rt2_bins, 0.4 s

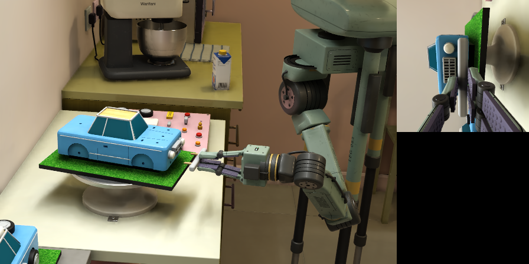R 622 311 996, 84 -53 -6, -5 3 -100, 12. Base. Camera 1087 1669 1662, -29 -88 -38, -96 29 5

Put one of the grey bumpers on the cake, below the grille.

0 138 124 125 124 120 127 254 128 128 128
